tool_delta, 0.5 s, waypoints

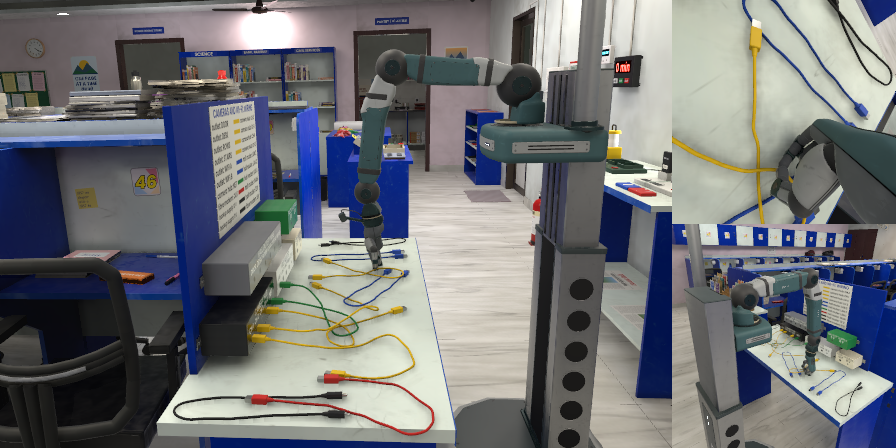R 106 536 1560, 11 78 -62, 14 61 78, 0, tips 17 39 107, 19 51 108, 7 45 62. Base. Camera 546, -1 24 97, 100 3 0

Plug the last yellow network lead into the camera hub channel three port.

R500500501500500500536t496472510i496532509m499498510 B500500500
